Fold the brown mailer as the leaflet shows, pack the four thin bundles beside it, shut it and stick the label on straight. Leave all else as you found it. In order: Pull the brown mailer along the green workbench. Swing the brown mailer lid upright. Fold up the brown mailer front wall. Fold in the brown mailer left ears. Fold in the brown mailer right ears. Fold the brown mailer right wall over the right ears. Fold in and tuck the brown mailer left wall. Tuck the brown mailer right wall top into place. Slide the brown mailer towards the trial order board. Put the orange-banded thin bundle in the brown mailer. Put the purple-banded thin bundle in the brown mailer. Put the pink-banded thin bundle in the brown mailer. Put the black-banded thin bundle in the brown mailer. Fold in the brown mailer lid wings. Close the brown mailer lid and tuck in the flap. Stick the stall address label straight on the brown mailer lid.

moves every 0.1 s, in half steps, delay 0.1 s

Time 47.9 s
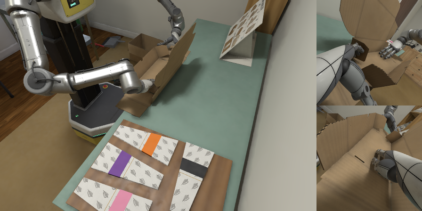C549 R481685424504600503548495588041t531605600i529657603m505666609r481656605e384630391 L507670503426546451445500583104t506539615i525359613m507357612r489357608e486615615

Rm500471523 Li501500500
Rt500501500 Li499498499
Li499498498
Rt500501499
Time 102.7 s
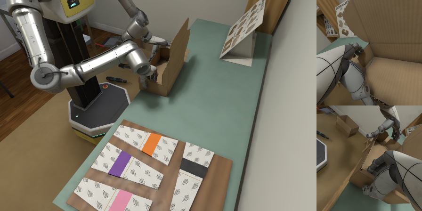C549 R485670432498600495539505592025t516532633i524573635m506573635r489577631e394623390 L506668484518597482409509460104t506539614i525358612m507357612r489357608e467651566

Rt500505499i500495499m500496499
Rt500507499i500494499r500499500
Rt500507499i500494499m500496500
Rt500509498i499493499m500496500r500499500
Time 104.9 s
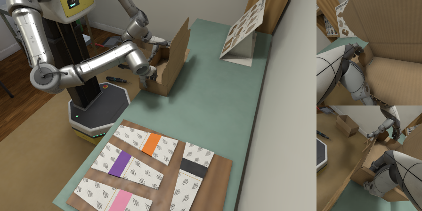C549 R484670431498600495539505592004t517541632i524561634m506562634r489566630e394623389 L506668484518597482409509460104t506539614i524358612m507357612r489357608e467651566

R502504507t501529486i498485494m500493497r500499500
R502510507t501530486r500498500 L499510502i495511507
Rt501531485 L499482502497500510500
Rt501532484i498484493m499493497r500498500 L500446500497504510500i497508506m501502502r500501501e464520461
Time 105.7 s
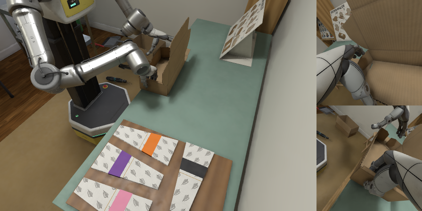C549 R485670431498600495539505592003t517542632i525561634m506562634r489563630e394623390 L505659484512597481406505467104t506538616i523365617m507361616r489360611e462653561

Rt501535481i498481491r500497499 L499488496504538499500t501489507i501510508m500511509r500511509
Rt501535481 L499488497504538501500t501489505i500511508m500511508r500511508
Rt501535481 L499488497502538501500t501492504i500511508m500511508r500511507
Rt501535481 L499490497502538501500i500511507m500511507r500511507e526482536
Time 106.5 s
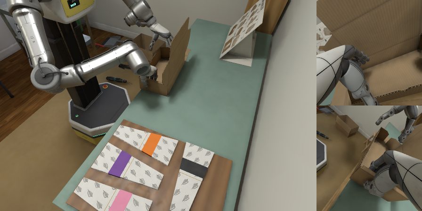C549 R485670431499600495539505592003t517542632i526561634m507562634r489562630e394623390 L505653481502599483404506526104t508517629i525390635m507389635r489389631e472647574

Rt500535481 L505488497504538501500t501493503i500509500m500511500r500511500
Rt500535481 L508488496502538501500t501491502i500509500m500510500r500509500
Rt500535481 L508488496502536501500t502490502i500504500m500505500r500504500
Rt500535481 L508488496503536499500t502490501i500503500m500503500r500503500
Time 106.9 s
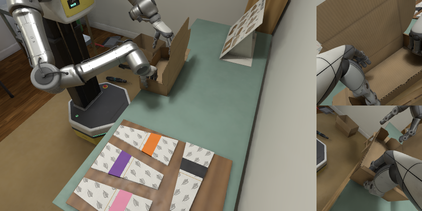C549 R485670431499600495539505592003t517542632i526561634m507562634r489562630e394623390 L505650480497599487415505553090t509509633i525403636m507403635r489403632e478641580

Rt500535481 L508488494503538499500t502490500
Rt500535481 L511488493504538501500t502490500
Rt500535481 L511488493504536501500t500498500i500503500m500502500
Rt500535481 L511486493502536501500t500481500i499513499m500507499
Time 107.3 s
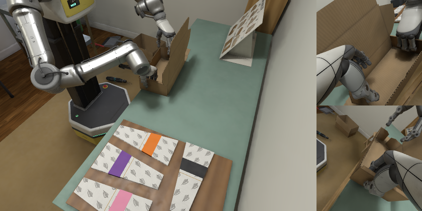C549 R485670431499600495539505592003t517542632i526561634m507562634r489562630e394623390 L507648479494599491434503575074t511496634i525406636m507406635r489406632e485634583

Rt500535481 L512488489502538501500t500499500i500500499m500499500
Rt500535481 L511490485503538499500i500497500m500498500
Rt500535481r500496499 L506494475503536499500t499506499i501493500
Rt500535481 L499500462501536498500
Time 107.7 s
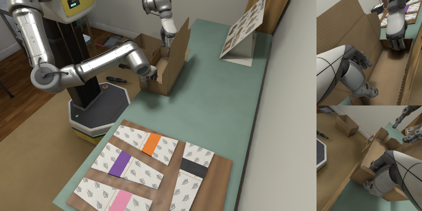C549 R485670431498600495539505592003t517542632i526561634m507562634r489562630e394623390 L509646476493600496458501591066t512490634i524409635m507407635r489406632e491626584

Rt500535481 L494504452501538498500
Rt499535481 L494506448499538496500
Rt499535481 L492506445499536496500
Rt499535481m499492497r500496498 L493508443499536496500
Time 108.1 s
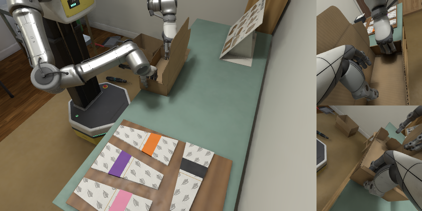C549 R485670431498600495539505592003t517542632i526561634m507562634r489562630e394623390 L509647466494600499486500599069t512492634i525407635m507407635r489406632e496620575

Rt499535481 L493508441499536496500
Rt499535481 L492506441497536495500
Rt499535481 L490508440497536495500
Rt499535481 L488510438499532496500
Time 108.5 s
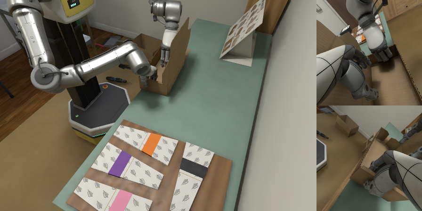C549 R485670431498600495539505592003t517542632i526561634m507562634r489562630e394623390 L507649453497600500514500599069t512492634i525407635m507407635r489406632e499616562

Rt499535481 L484514430499526496500
Rt499535481 L477518426499520497500
Rt499535481 L482512450499510497500
Rt499535481 L493504483
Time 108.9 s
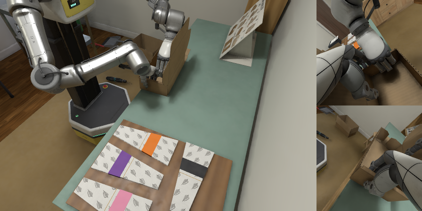C549 R485670431498600495539505592003t517542632i526561634m507562634r489562630e394623390 L504652438499600500535500594069t512492634i525407635m507407635r489406632e498612545

Rt498534481 L499498502498500499500
Rt498534481 L501498504
Rt498534481i495481491
Rt498535482
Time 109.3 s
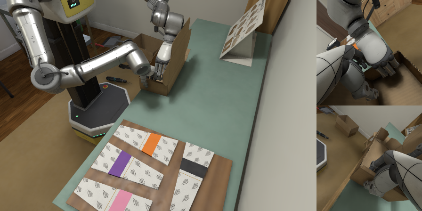C549 R485670431499600495539505592003t517542632i526561634m507562634r489562630e394623390 L503653435500600500536500593069t512492634i525407635m507407635r489406632e497612543

Rt498534482
Rt498534482
Rt498534482 L501500504
Rt497534482
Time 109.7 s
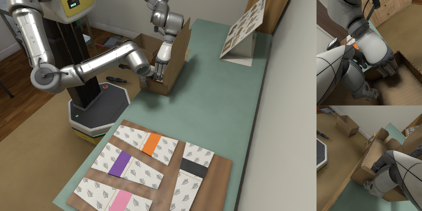C549 R485670432498600495539505592003t517542632i520561634m506562634r489562630e394623390 L503653435500600500536500593069t512492634i525407635m507407635r489406632e497612543

Rt497534482 L501498503
Rt497534482
Rt496534482
Rt496534482 L499502502
Rt496534482 L501512504
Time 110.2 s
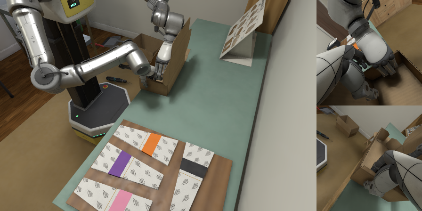C549 R485670432498600495539505592003t517542632i520561634m506562634r489562630e394623390 L503653436500600500536500593069t512492634i525407635m507407635r489406632e497612543

Rt495534482 L502518507
Rt495534482 L502520507
Rt495534482 L500520506
Rt495534482 L500522506
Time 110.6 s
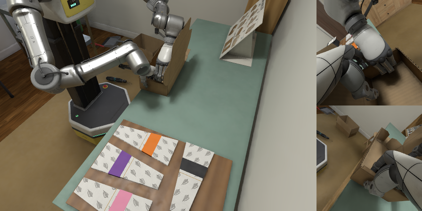C549 R485670432498600495538505592003t517542632i520561634m506562634r489562630e394623390 L504656436500600500536500593069t512492634i525407635m507407635r489406632e496614544

Rt494534482 L502528507
Rt494534482 L503536509i500500501m500499501
Rt494534482 L503540509m500499501
Rt493534482
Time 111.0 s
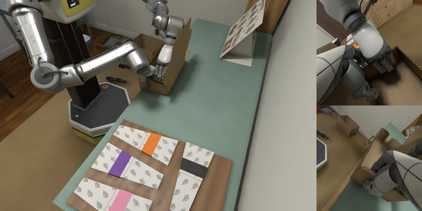C549 R485670432499600495539505592003t517542632i520561634m506562634r489562630e395623390 L504657437499600496536504593070t512492634i525405634m507407634r489406632e496615545

Rt493534482 Li499504501m500499501
Rt493534482 L500536506m500498501
Rt493534482 Li499509501
Rt493534482i502480491 Li499510502m500495501
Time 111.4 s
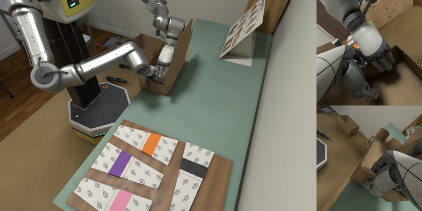C549 R485670432498600495539505592003t517542632i520561634m506562634r489562630e395623390 L504659437498600495536506593071t512492634i525400634m506409635r489406632e496616546

Rt493534482r500495498 Li499511502m500494501
Rt496521491i499488495m500495498r500497499 L501520511t501497500i499508501m500502501r500502500
Rt499504499i490498499m500499500r500500499 L503492524512498495500t501494500m500505500r500505500
Rt500501500i490502500m500501500r500501500 L506466542509498497500i500503501m500505500
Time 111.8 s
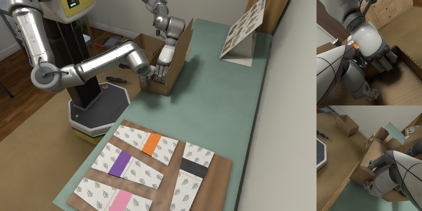C549 R485670432498600495539505592003t517541632i530560634m507561634r489561630e395623390 L504658438498600495536506593072t512491634i525399635m506408636r489406632e496616547

Rt500499500m500501500r500501500 L510456566503498499500t501495501i500503501m500505500r500505500
Ri498501500 L510460587498496499500t501496500m500505500r500505500
Rt500500499i499501500m500501500r500502500 L510470600496496501500m500505500r500505500
R497486501t500498500i499504500m500503500r500504500 L513480605492500504500t501497500m500505500r500505500
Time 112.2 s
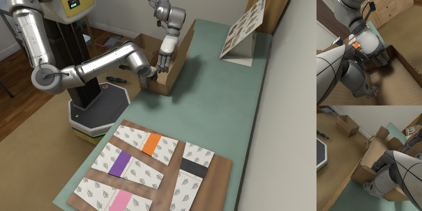C549 R485671432498600495539505592008t517539632i520563634m507563635r489563630e394623390 L507651451499600496533504594060t513485634i524401636m506415636r489413632e499615560

R502450501507500498500t499492500i501508500m500508500r500508501 L512492607490502505500t501497500m500505500r500505500
R507422504512500495500t499494501i502506500m500505500r500505501 L512500609487502507500t501497500m500505500r500505500
R513422512510502495500t499492502i502508501m500506501r500507501 L509504610485504508500t501497500m500505500r500505500
R522436524508504496500t499492501i501509501m500507500r500508501 L509506610482504509500t500497500m500505500r500506500
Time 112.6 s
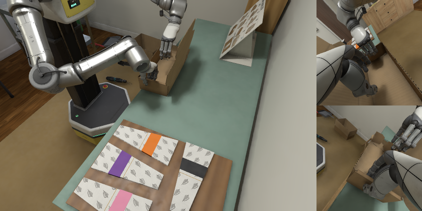C549 R486662432500600500539500592020t516533633i521569634m506570635r489570631e394620388 L510649473496599488533513593053t513481634i524401636m506422636r489419632e497617584

R537458537503508499500t498490501i503512501m500510500r500511500 L511506611482504509500t500497500m500505500r500506500
R547484551499510502500t498489500i503512500m500511500r500511500 L510510608483506507500t500497500m500505500r500506500
R550504556497510501500t498488500i502512500m500511500r500511500 L510514602483506507500t500497500m500505500r500506500
R544524552496508501500t498489500i501511500m500511500r500511500 L509522591485504508500t500497500m500505500r500506500
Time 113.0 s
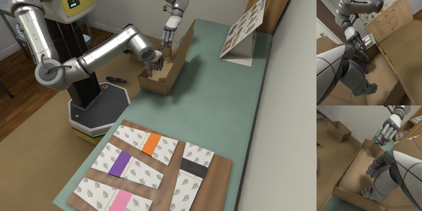C549 R493653440501600502544498590042t514522634i524582635m506580635r489581631e402618390 L512650496491596475535527590047t514478634i525401636m506428636r489426632e489618608

R531548541496506501500t498489500i500511500m500511500r500511500 L506536573489502507500t501497500m500506500r500506500
R519566533t498489500i500511500m500511500r500511500 L505538552492502504500t501497500m500506500r500506500
R511580526t498489500i500511500m500511500r500511500 L500520525t501497500m500506500r500506500
R507578519t498489500i500511500m500511500r500511500 L498504506t501497500m500506500r500506500
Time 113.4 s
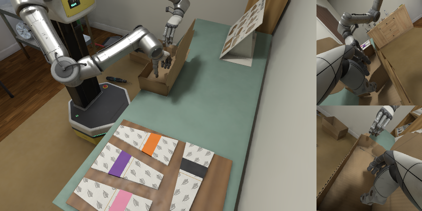C549 R501660448499600500548500588067t512510634i524594635m506592635r489593631e410622398 L513656511486593466535537586041t514475634i524401636m506434636r489433632e480620619

R499560508t498489500i500511500m500511500r500511500 Lt501497500m500506500r500506500
R497542501i500506500r500507500 L499498497500500500500t501497501m500506500r500506500
R496536499i500501500 L496498499t501497501r500505500
R496530501 Lt501496500
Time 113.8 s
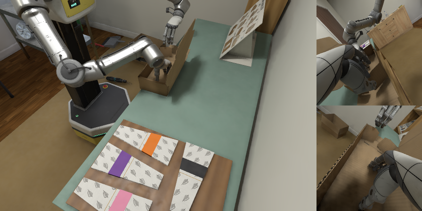C549 R503676452500600500548500588098t509495634i525611635m507607635r489609631e410628403 L514657513486593465536537586033t515471634i524401636m506442636r489441632e480620620

R494526498i501503499 Lt501494500
Ri501505498m500503502 Lt501494500m500501500
Rt500501500i501505498 Lt501495500
Ri501505497m500504502 Lt501495500
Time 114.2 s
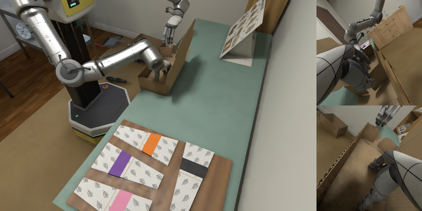C549 R503677452502600501548498588098t509493634i524607636m507606634r489609631e409629404 L513657513486593465536538586026t516465635i524401636m506445636r489444632e480620619

Ri501506496 Lt501495500
Ri501508495m499505502 Lt501495500
Rt500501500i501505496 Lt501495500
Ri500499501m499506503 Lt501495500
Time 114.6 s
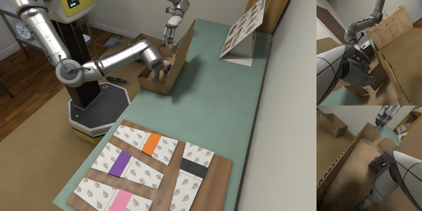C549 R503677452502600501548498588100t509493634i525612634m507607634r489609631e409629404 L513657513486593465536538586020t517459635i524401636m506445636r489444632e480620619

Rt500506501i499504499m499502502 L501500496t501494497i500504500m500502498r500485500
Rt500515502i499498500m499498501 Lt500499500i501500500m500500499r500491500
Rt501524503i499494501m499495501 L501500496t500499500i500503500r500503499
Rt500523502 Li500504500r500506500
